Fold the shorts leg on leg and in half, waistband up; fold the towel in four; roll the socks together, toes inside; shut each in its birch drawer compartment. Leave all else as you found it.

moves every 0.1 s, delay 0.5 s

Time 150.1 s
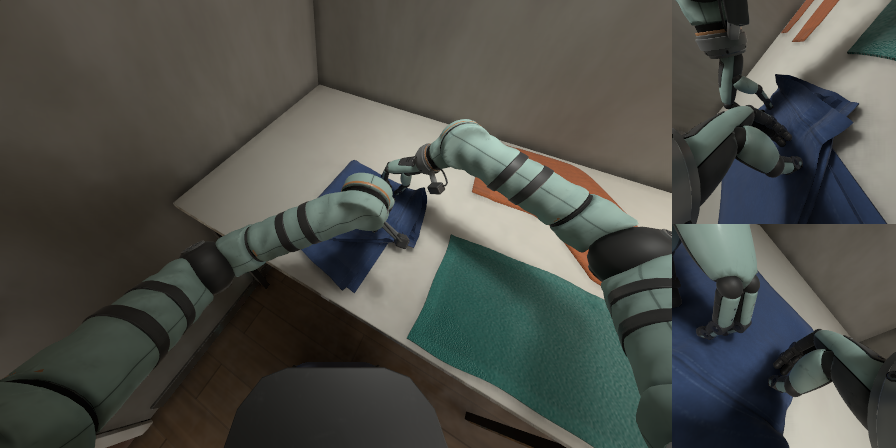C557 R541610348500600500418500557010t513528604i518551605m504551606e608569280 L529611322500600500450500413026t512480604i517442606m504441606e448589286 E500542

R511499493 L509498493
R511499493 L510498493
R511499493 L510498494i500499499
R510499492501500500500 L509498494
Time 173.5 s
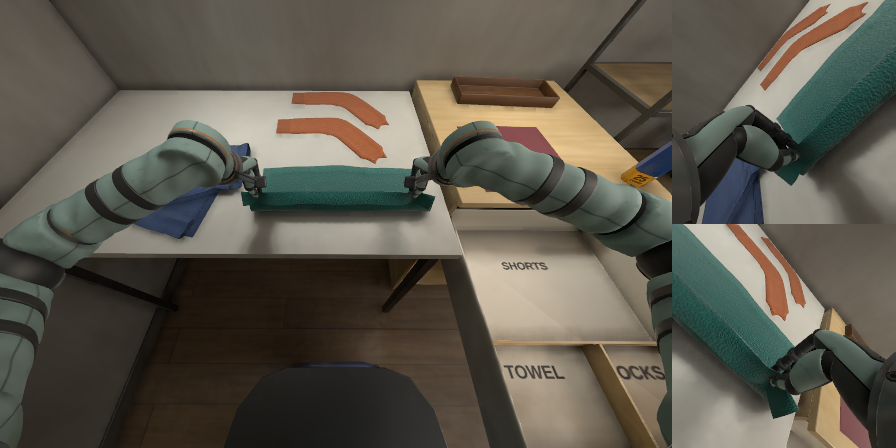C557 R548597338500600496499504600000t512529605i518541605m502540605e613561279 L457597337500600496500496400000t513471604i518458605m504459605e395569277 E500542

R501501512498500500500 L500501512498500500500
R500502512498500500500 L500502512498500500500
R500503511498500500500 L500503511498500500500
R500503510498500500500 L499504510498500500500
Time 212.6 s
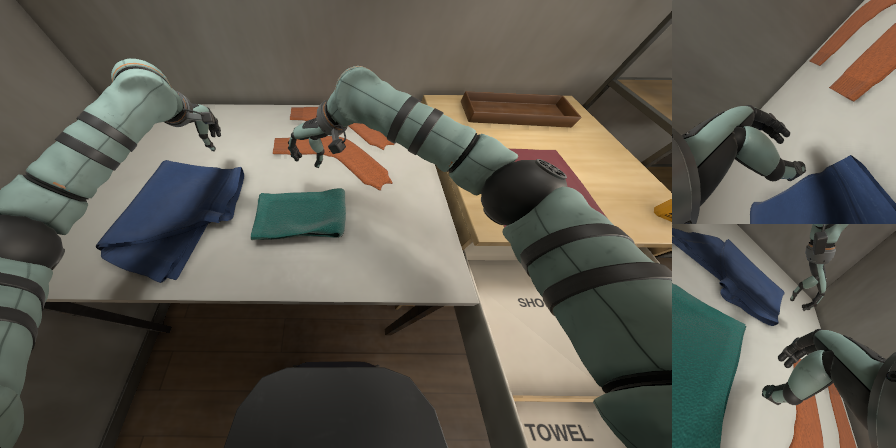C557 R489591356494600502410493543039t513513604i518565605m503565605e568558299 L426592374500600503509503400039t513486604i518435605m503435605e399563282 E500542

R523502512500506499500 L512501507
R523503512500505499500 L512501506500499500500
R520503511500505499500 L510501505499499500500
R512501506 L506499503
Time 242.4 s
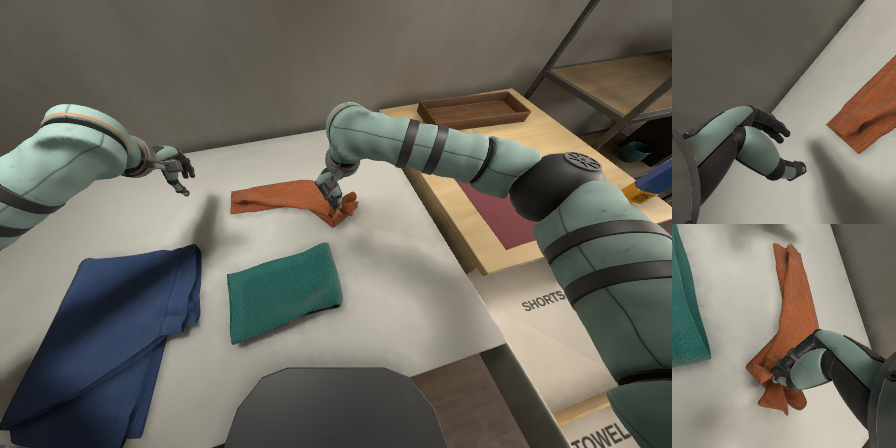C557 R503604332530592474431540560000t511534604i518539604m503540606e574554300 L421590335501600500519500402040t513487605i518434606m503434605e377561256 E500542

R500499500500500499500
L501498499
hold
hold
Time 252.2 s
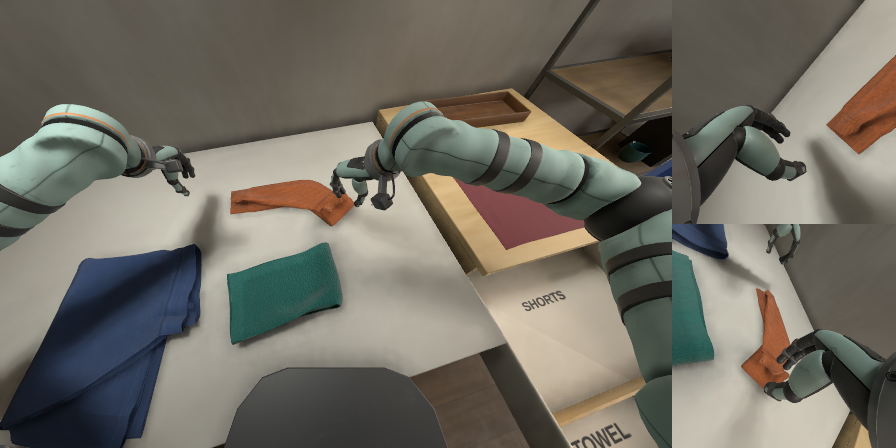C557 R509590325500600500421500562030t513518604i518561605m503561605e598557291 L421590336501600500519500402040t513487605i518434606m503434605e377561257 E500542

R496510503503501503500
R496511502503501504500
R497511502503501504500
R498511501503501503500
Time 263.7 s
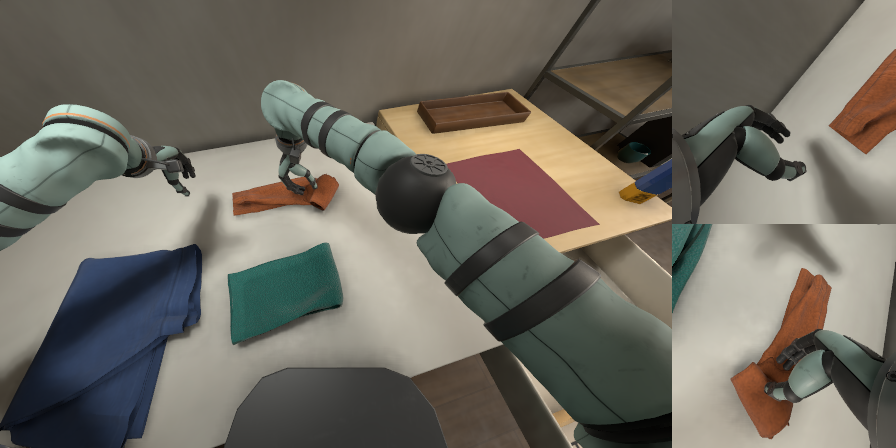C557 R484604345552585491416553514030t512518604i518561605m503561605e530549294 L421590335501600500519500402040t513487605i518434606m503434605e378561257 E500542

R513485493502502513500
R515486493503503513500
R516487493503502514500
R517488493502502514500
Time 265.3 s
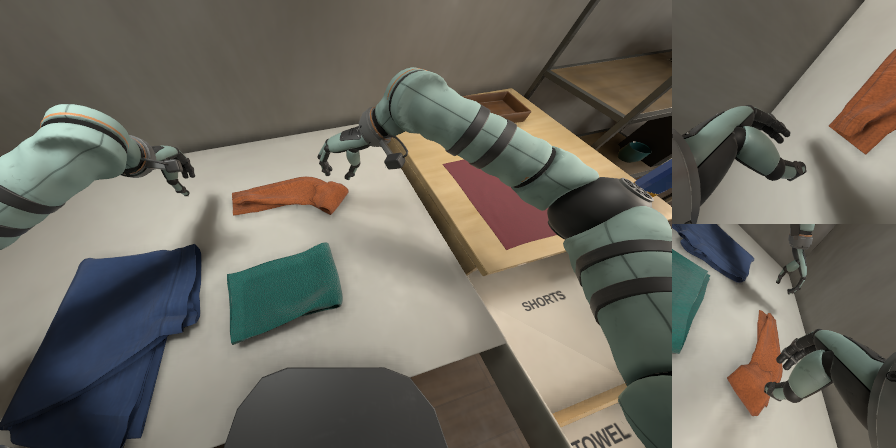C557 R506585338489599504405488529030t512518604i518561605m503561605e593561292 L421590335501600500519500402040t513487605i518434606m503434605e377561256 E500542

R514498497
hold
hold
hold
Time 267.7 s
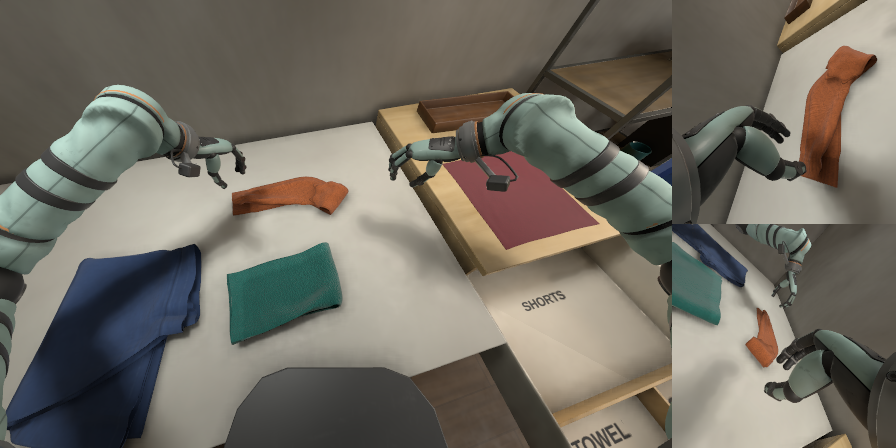C557 R539584332476597509409474531030t512518604i518561605m503561605e620563270 L446590340497600498449496414040t513487605i518434606m503434605e388568270 E500542

L520499501500517500500
R500498499 L521499500500517501500
L521498500500517501500
L522498500500518502500
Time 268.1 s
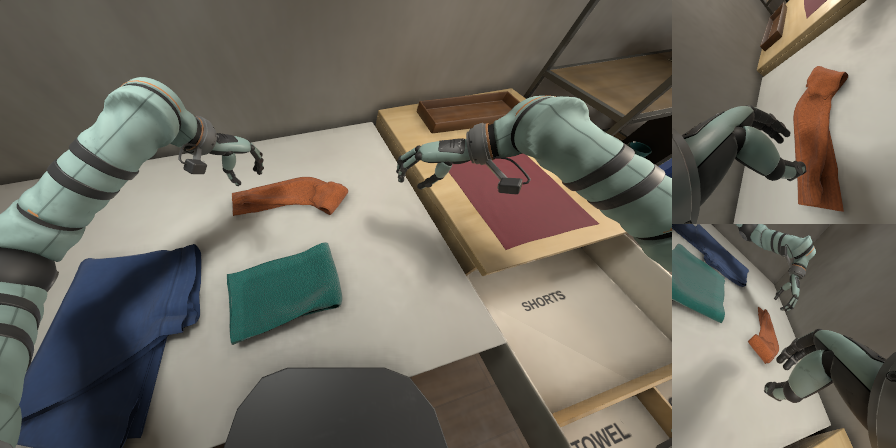C557 R542584331476597509409474531030t512518604i518561605m503561605e621563269 L455590342496600497428495430040t513487605i518434606m503434605e394570276 E500542

L523500500500518502500
L524500499500517502500
L525501498500517503500
L525501498500516503500
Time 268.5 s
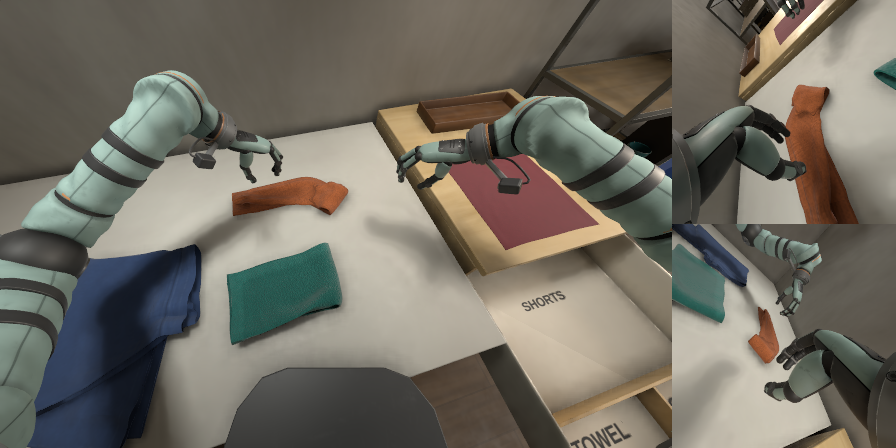C557 R542584331476597509408474531030t512518604i518561605m503561605e621562269 L464590342494600497413494451040t513487605i518434606m503434605e402570282 E500542

L525502497500516502500
L524502497500517502500
L523503497500516502500
L522503496501516503500
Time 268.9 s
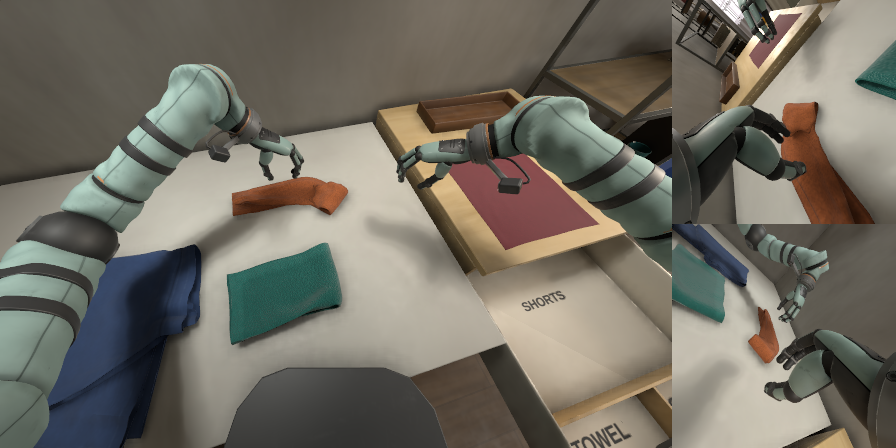C557 R542584331476597509408474531030t512518604i518561605m503561605e621562268 L475591343490599499403490477040t513487605i518434606m503434605e411569288 E500542

L520503497501516503500
L519504497500515502500
L517505497500514502500
L515505497500514502500
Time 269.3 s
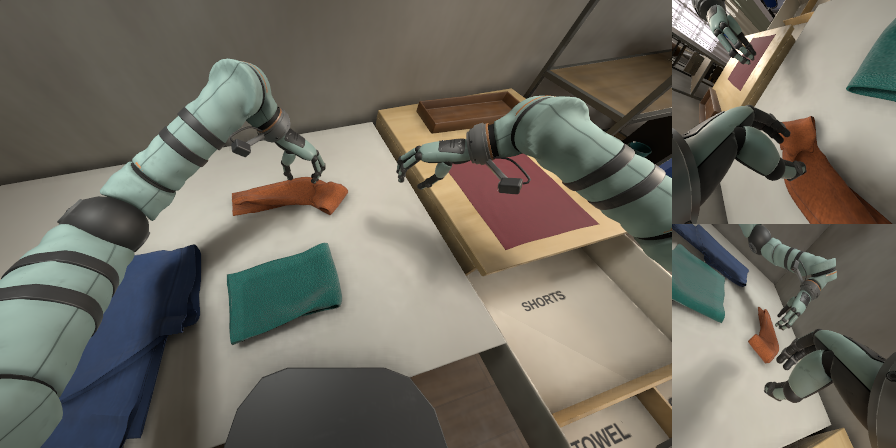C557 R542584331476597509408474531030t512518604i518561605m503561605e621562268 L486593342486599502401486502040t513487605i518434606m503434605e422568293 E500542

L513505498500514502500
L511505498501514502500
L508506498501513502500
L506507499500511502500
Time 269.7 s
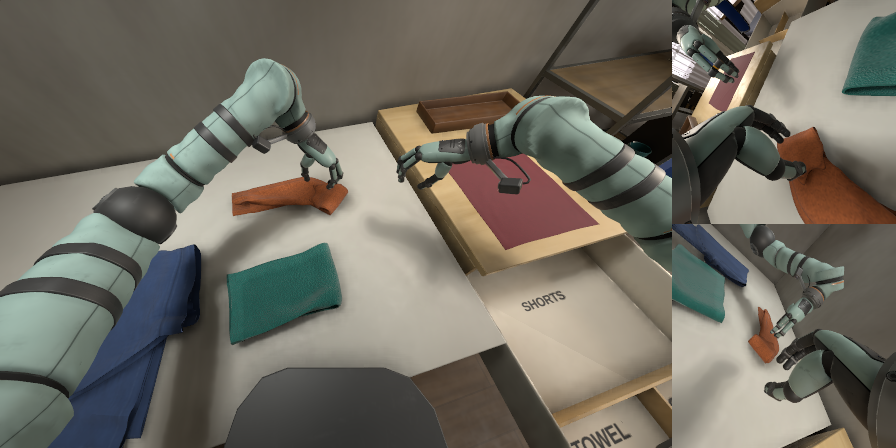C557 R542584331476597509409474531030t512518604i518561605m503561605e621562268 L494595341483598506405482525040t513487605i518434606m503434605e432566296 E500542

L505508499500509501500
L504513499500506500500
L502518500
L501522500501500500500
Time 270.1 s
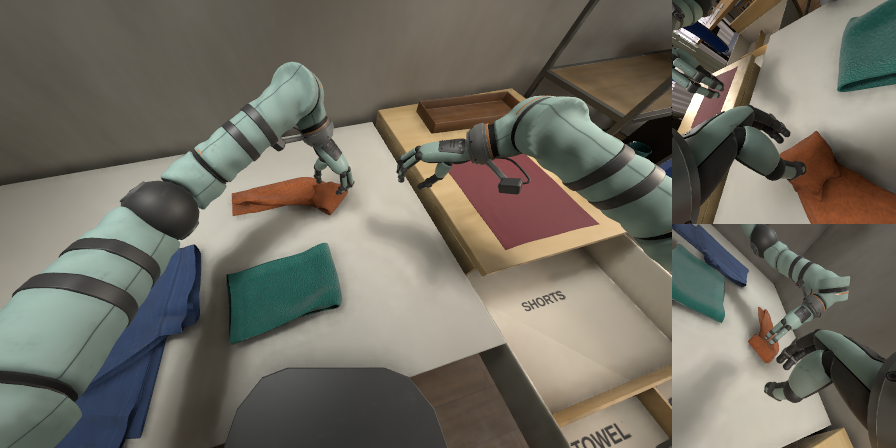C557 R542584331476597509409474531030t512518604i518561605m503561605e621562268 L499599341481598510413479544040t513487605i518434606m503434605e440565297 E500542

L501523499
L500514498
L499503499
L499499499
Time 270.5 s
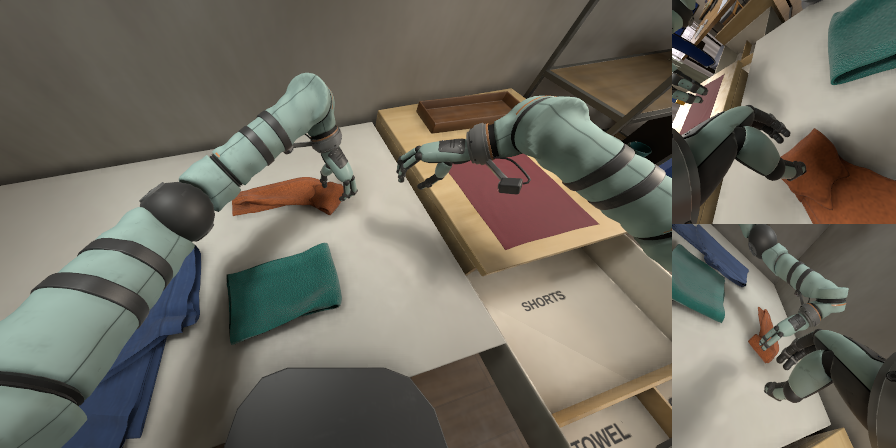C557 R542584331476597509409474531030t512518604i518561605m503561605e621562268 L502605341481598511418479552040t513487605i518434606m503434605e445567297 E500542

hold
hold
hold
R498499500 L498498499
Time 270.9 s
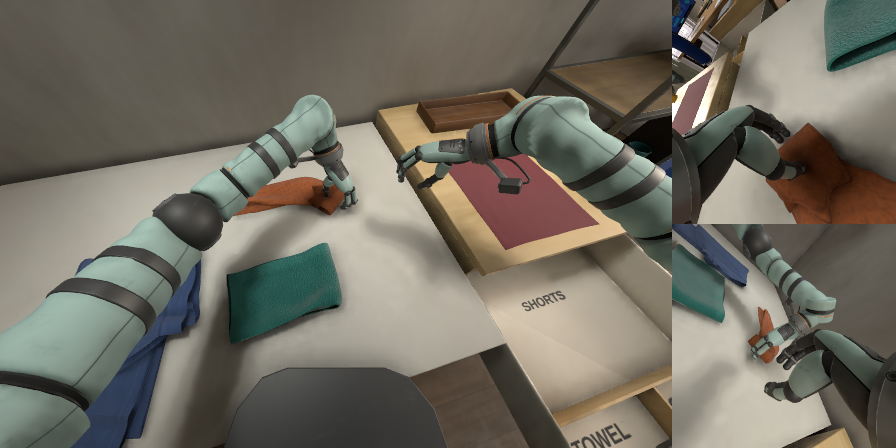C557 R542584331476597509409474531030t512518604i518561605m503561605e621562268 L502612342481598512418478552040t513487605i518434606m503434605e446570296 E500542

L497498499
R498498499
hold
Lt499500500
hold
L498499499t500495500i500506500m500505500
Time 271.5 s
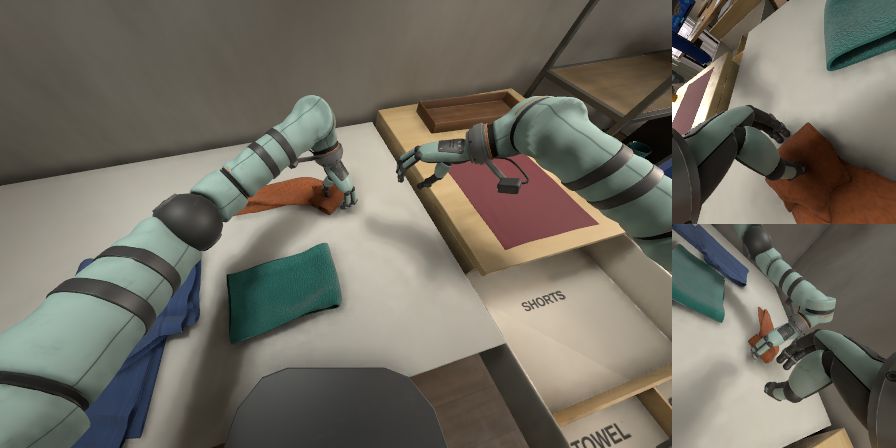C557 R542584332476597509409474531030t512518604i518561605m503561605e621563269 L502612342481598512417478552040t513487605i518434606m503434605e446570296 E500542

L496501500500499500500
L495501501t500495500i500506500m500505500
L496500501501500502500t500496500i500506500m500505500
L497499500502500503500t500496500i500506500m500505500
L497499500503500504500t500496500i500506500m500505500
L497499500504500505500t500496500i500507500m500505500
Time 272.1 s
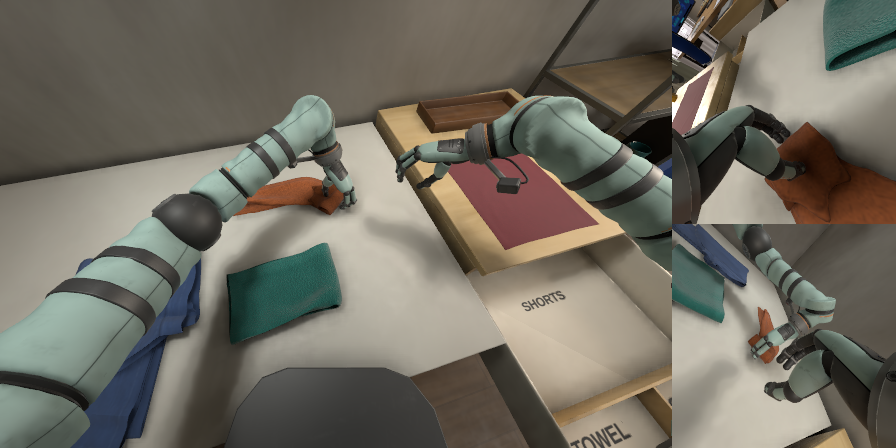C557 R542584332476597509409474531030t512518604i518561605m503561605e621563269 L501612342481598512417478552036t513485605i518437606m503436605e446571296 E500542

L497498500504500506500t500495500i500507500m500505500
L497498500504500507500t500495500i500507500m500505500
L498499500505500507500t500495500i500507500m500505500
L498499499506500509500t500494500i500508500m500506500
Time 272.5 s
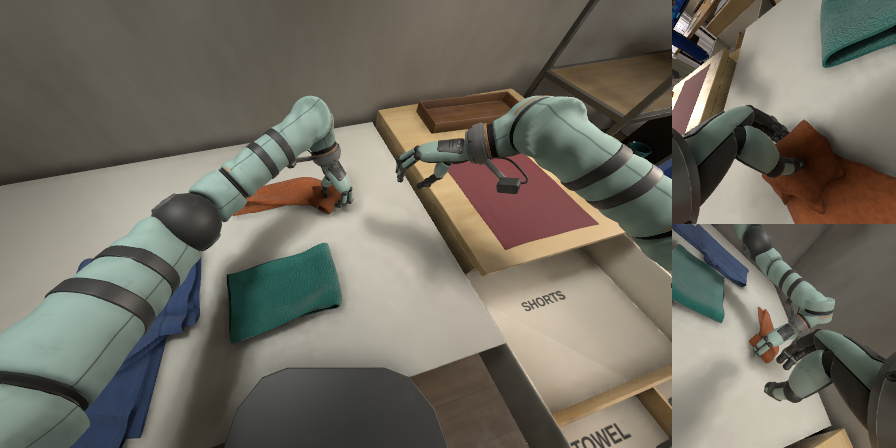C557 R542584332476597509409474531030t512518604i518561605m503561605e621563269 L500613343478597513418474551024t513480605i518444606m503442605e446570296 E500542

L498499499508500512500t500494500i500508499m500506500
L498499499507500511500t500493499i500509497m500506499
L498499499t500496499m500506499
Li499503499m500506500
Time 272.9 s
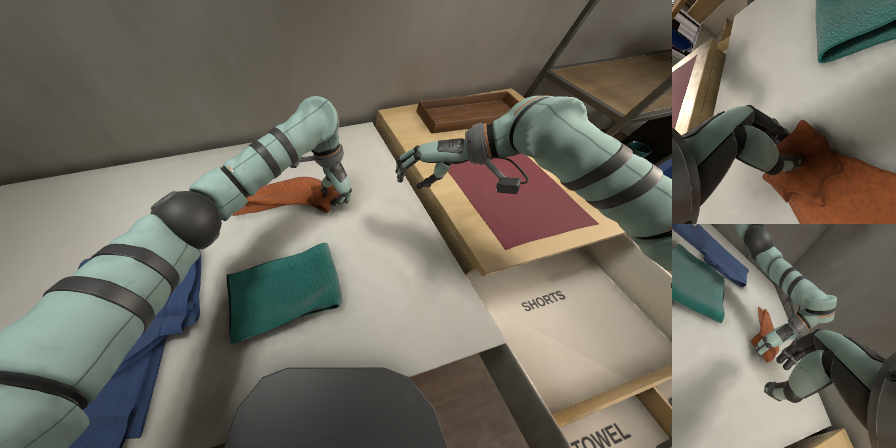C557 R542584332476597509409474531030t512518604i518561605m503561605e621563269 L499613343468593519421463549014t513476605i518451606m503448606e446569296 E500542

L498499499500500500500i499501500m500506500
Lm500506500
Lt501489497i499506498m501503498
Lt502476492i498514494m501507495
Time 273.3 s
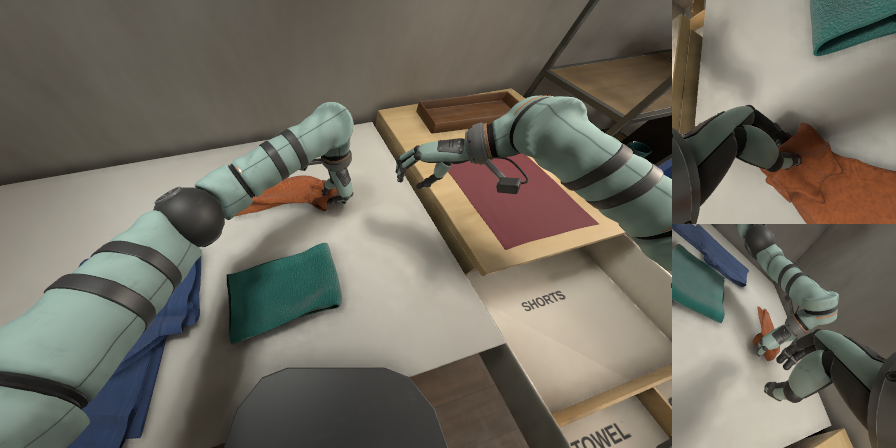C557 R541584332476597509409474531030t512518604i518561605m503561605e620563269 L498613344455585528428447545008t512476606i519457606m503453606e448568297 E500542

Lt503466486i497520490m501510493
Lt504464483i497522488m501512493
hold
hold
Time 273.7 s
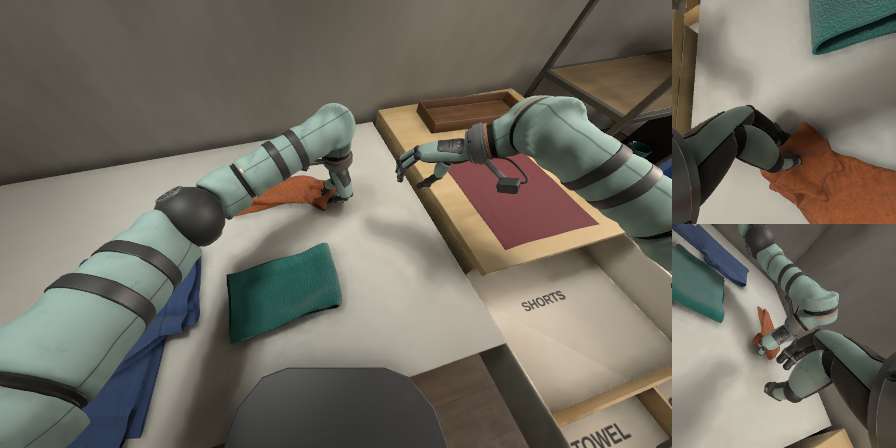C557 R541584332476597509409474531030t512518604i518561605m503561605e621563269 L498613344455585528428447545007t513476606i518456606m503458607e448568297 E500542

hold
hold
L498494500499498497500t504465483
L496489500497497494500
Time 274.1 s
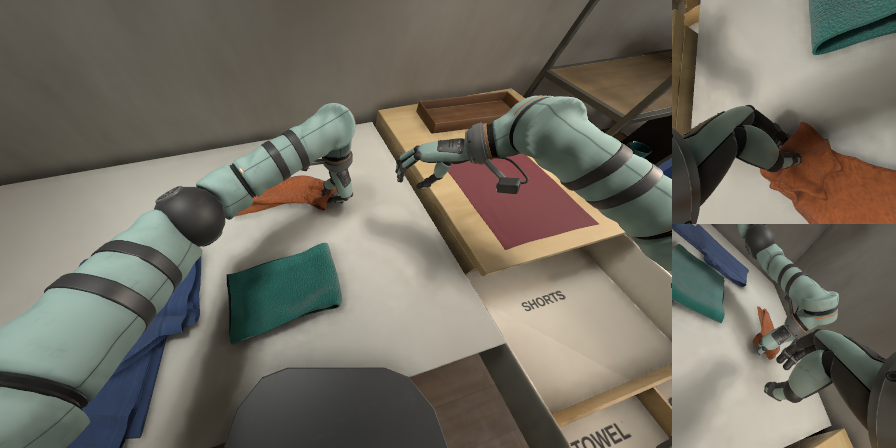C557 R542584332476597509409474531030t512518604i518561605m503561605e621563269 L498613344455585528428447545004t513475605i518458606m504458605e448568297 E500542

L495488500496497493500
L495488500497496493500
L494488501497496493500
L494489501496496492500
L493491501496495492500
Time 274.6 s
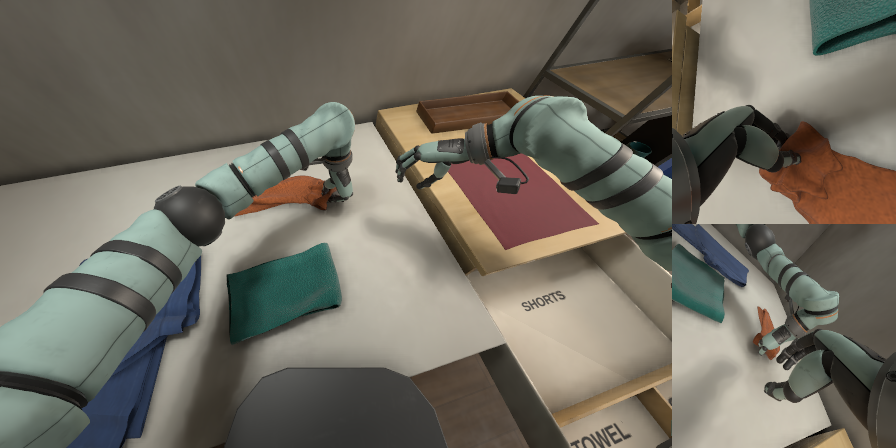C557 R541584332476597509409474531030t512518604i518561605m503561605e620563269 L498612344457586526426450544004t513474605i518457606m503458605e447567297 E500542

L492491501496494491500e492505499
L491492501496493490500
L490493501497492491500
L490493501497492491500
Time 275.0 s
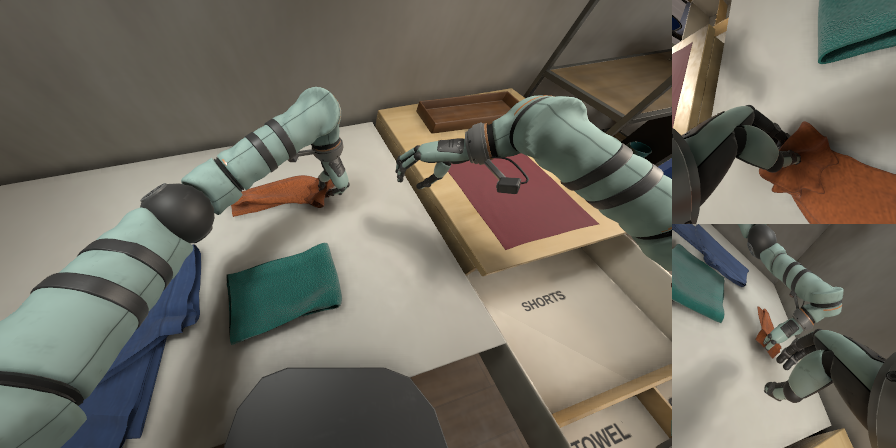C557 R542584332476597509409474531030t512518604i518561605m503561605e621563269 L496607345465592519418461542004t513474605i518457606m503458605e443566297 E500542

L490494501497493490500
L490494501498493491500
L490495501498493492500
L490496501497494492500
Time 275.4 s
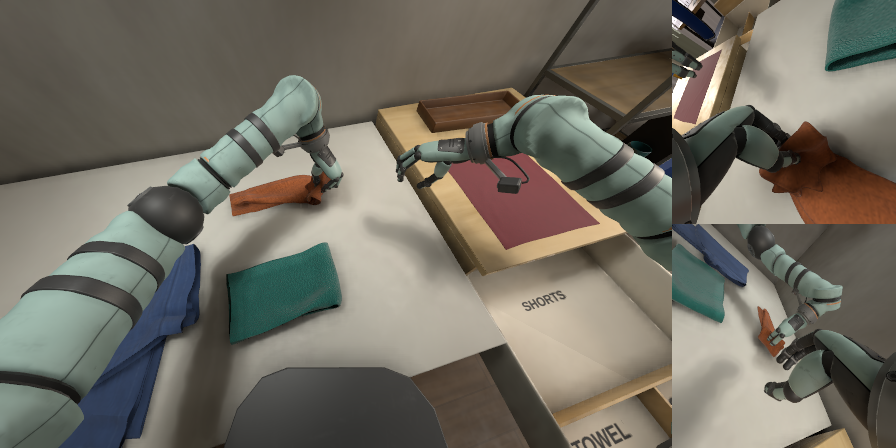C557 R542584331476597509409474531030t512518604i518561605m503561605e621562269 L493604345477597510410475536004t512474605i518457606m503458605e437568296 E500542

L490497501497494492500
L491498501498494492500
L492498500498495493500
L494498500499497496500
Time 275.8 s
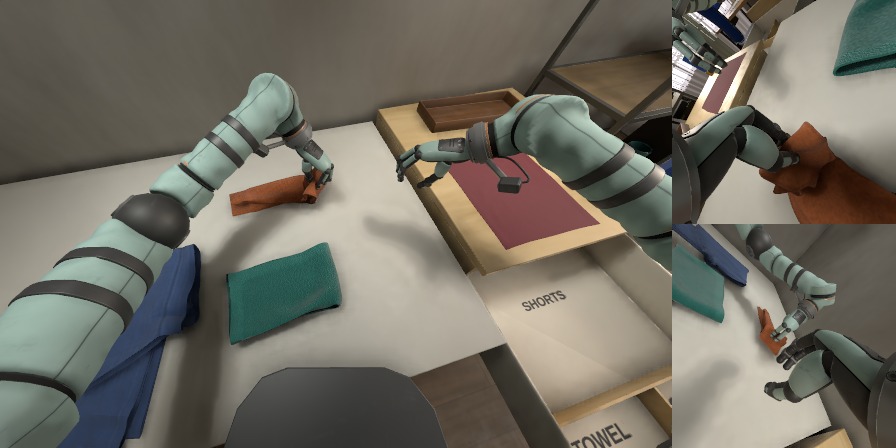C557 R542584331476597509409474531030t512518604i518561605m503561605e621562269 L489602346489599505404489526004t512474605i518457606m503458606e431571294 E500542

hold
hold
hold
hold
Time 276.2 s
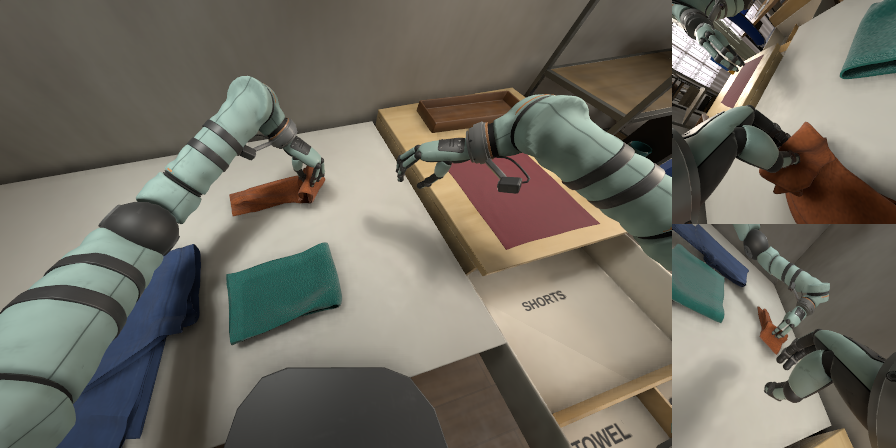C557 R542584331476597509409474531030t512518604i518561605m503561605e621562269 L486601347501600500402501517004t512473605i518457606m503457606e427573292 E500542

hold
L497499499500497496500
L495499499500495493500
L493500499499495492500
L492501500499494491500
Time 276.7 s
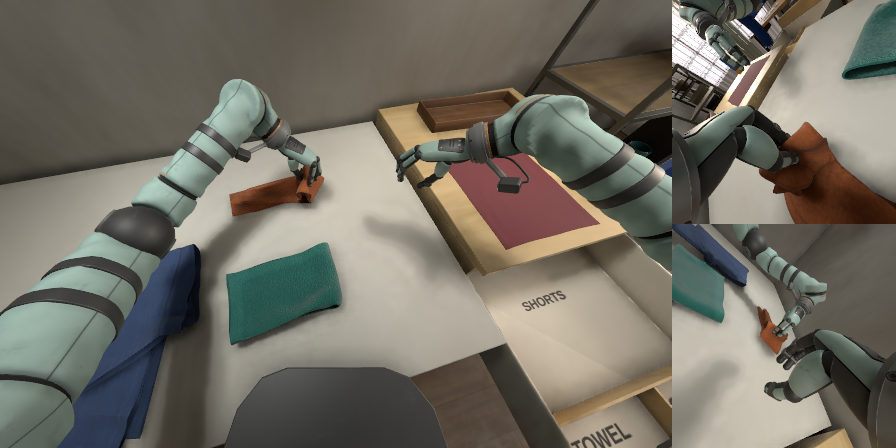C557 R542584331476597509409474531030t512518604i518561605m503561605e621562269 L485601347503600500401503516004t512473605i518457606m503457606e426574292 E500542

L491501500499494491500
L491501500500494491500
L491502500500493490500
L490503500499493489500
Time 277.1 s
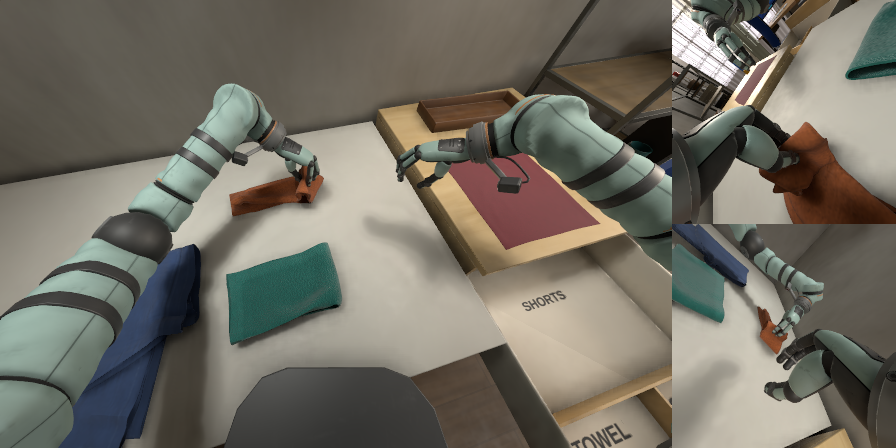C557 R542584331476597509409474531030t512518604i518561605m503561605e621562269 L484602347511599499401511510004t512473605i518457606m503457606e423577290 E500542

L490503500500493489500
L490503499501493489500
L489503499502493490500
L488503499502493490500
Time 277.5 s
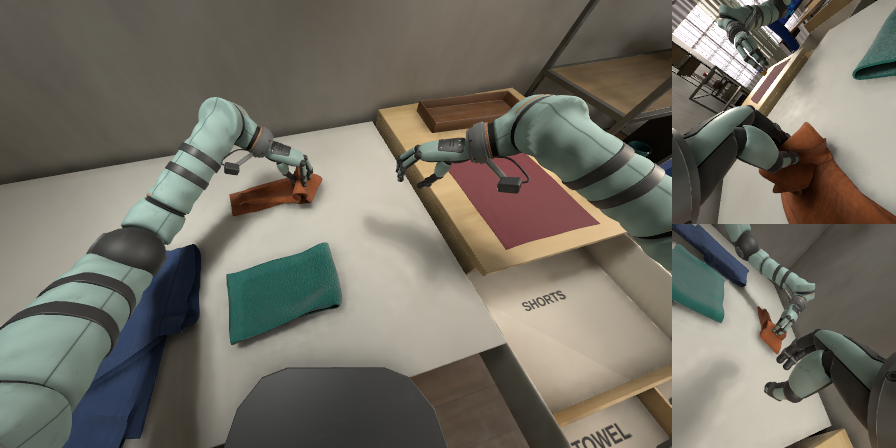C557 R542584331476597509409474531030t512518604i518561605m503561605e621562269 L481603348525597500403525500004t511473605i518457606m503457606e419582285 E500542

L489504499502493490500
L490505500501493490500
L490504500501494491500
L490504499502494492500
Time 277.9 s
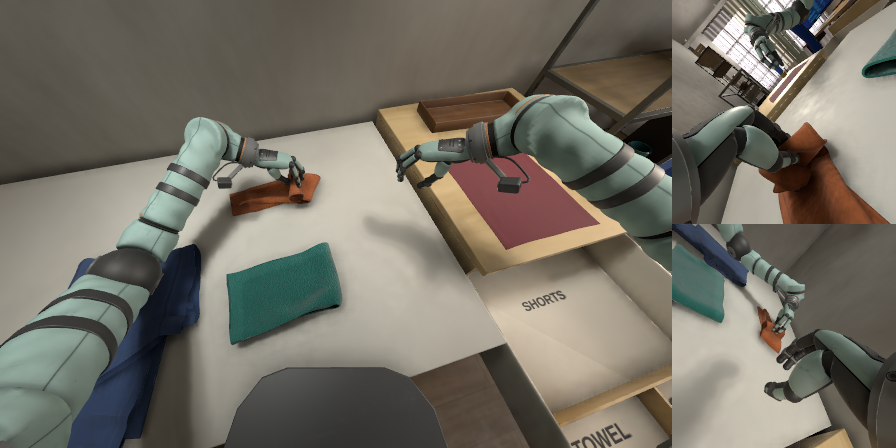C557 R542584331476597509409474531030t512518604i518561605m503561605e621562269 L477605348540591505409540490004t511473605i518457606m503457606e416589279 E500542

L490504499502494492500
L491504499501495493500
L494502499500497495500
hold
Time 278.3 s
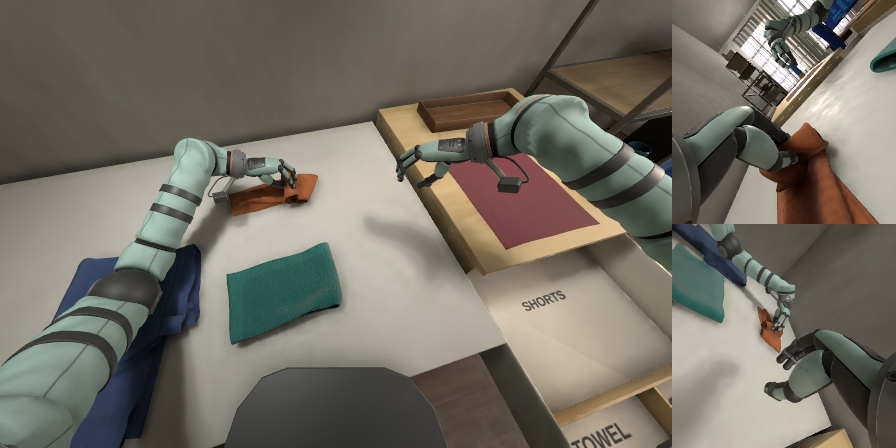C557 R542584331476597509409474531030t512518604i518561605m503561605e621562269 L472607349552585512417553482004t510473605i518457606m503456606e414595273 E500542

L499500499500500500500
hold
hold
hold
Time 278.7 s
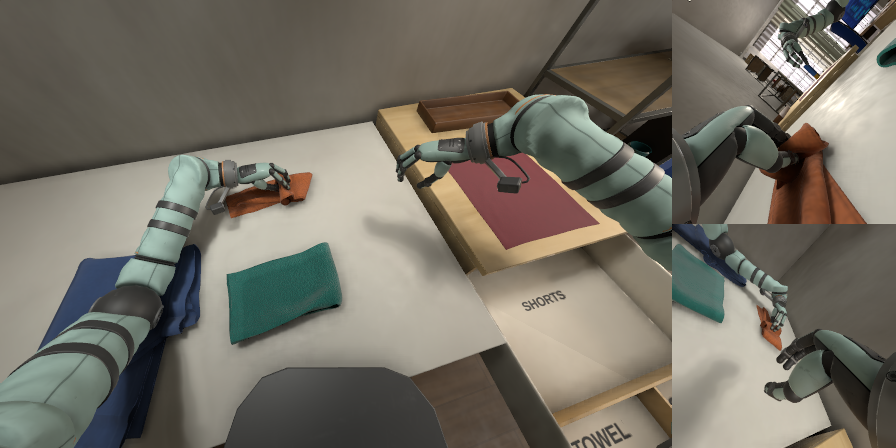C557 R542584332476597509409474531030t512518604i518561605m503561605e621562269 L469609349559579517424562478004t510473605i518457606m502456606e414599268 E500542

hold
L499498500e496496502
L500498500e483486503
Le474478505
Le474474506
L499498498e478473507
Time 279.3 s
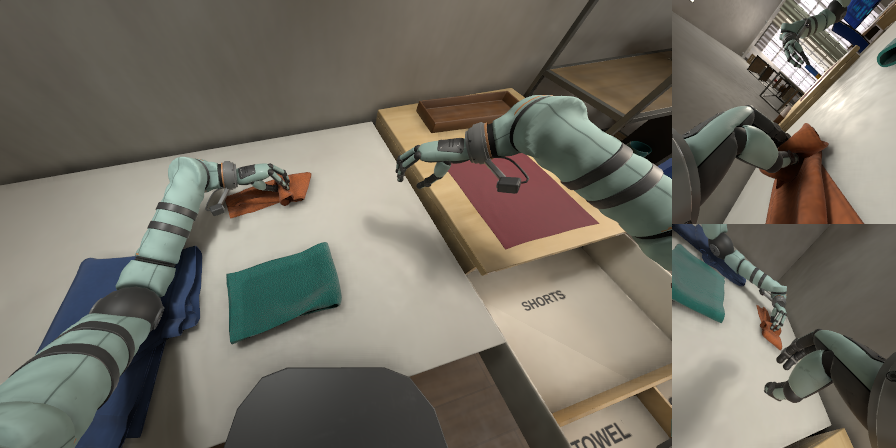C557 R541584332476597509409474531030t512518604i518561605m503561605e620563269 L469609349559579517424561478004t510473605i518457606m502456606e414599269 E500542

R500498499500500501500 Le482472508
R500499499 Le485473509
Le489474510
L499499499e494481508
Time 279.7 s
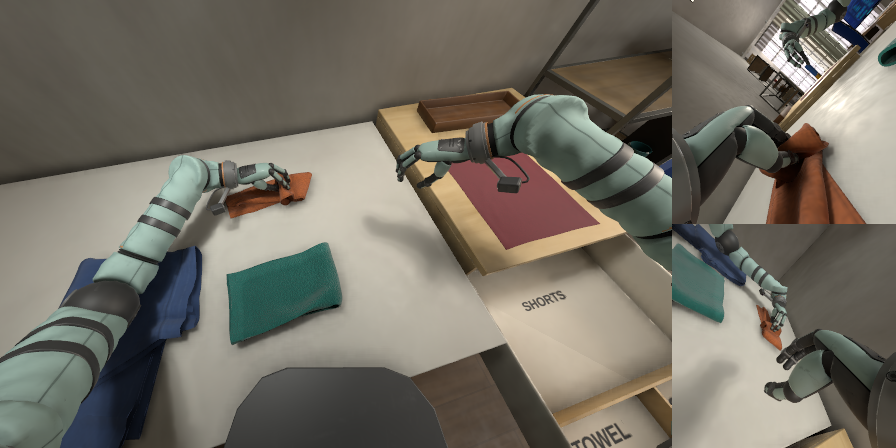C557 R542584331476597509408474531030t512518604i518561605m503561605e621562269 L469609349559579517424561478004t510472605i518457606m502456606e404591270 E500542

Le499492504
hold
hold
hold
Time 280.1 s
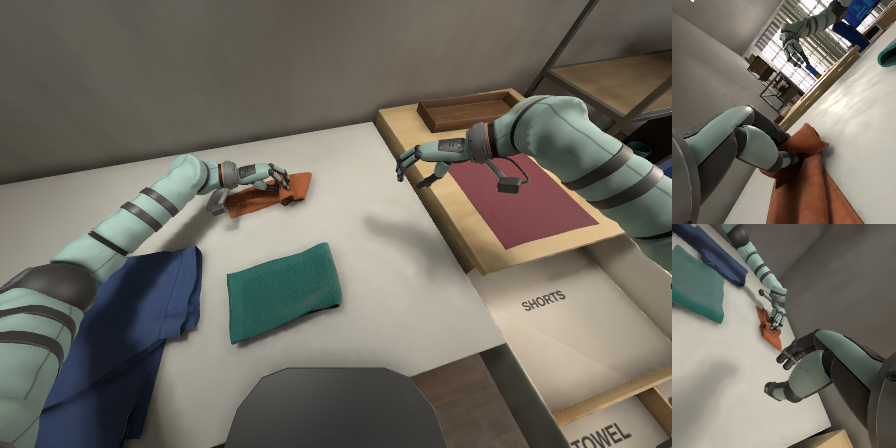C557 R542584331475596508409474531030t512518604i518561605m503561605e621563269 L469609349559579517424561478004t510472605i518457606m502456607e396579273 E500542

hold
L501498499t506468485i497522489m502513493
L502498500t504480492i499510495m501503496
L503497500t503502499i500490500m501487499e506506501
Lt502516500i500477499m500476500e506508500
L502497499t502519500i499477499m501480499
L503497499t502518500i499480498m501485499
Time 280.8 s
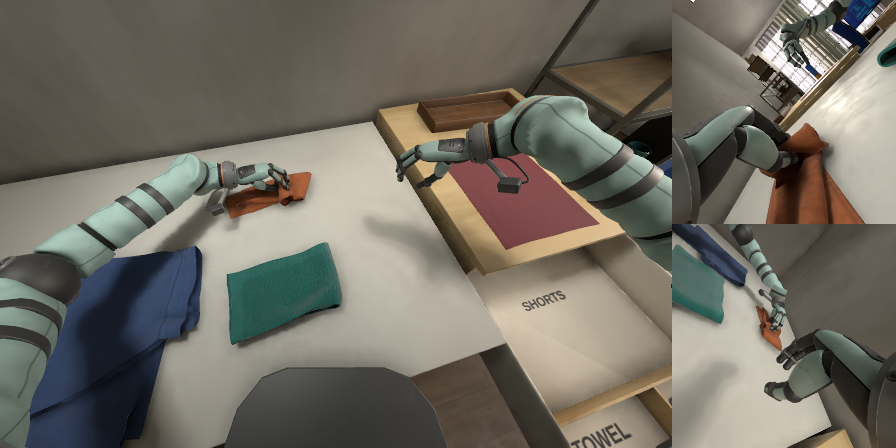C557 R542584331475596508409474531030t512518604i518561605m503561605e621563269 L469609349559579517424562478004t510472605i518457606m502456607e396577273 E500542

L503497500t501508500i499492500m501495499e506506501
L502497500t500502500i500498500m500499500e506508501
L502497500e505506501
Le505504501
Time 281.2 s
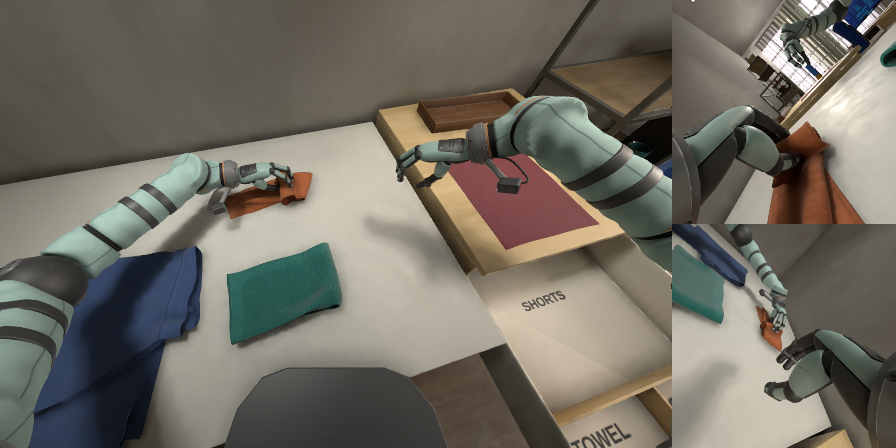C557 R542584332475596508409474531030t512518604i518561605m503561605e621563269 L470608349559579517424562478032t512482604i518440606m503437606e397579273 E500542

L502497499t500499500i500501500
L503497499e506504501
L503497500e506506501
L501497500e505505501
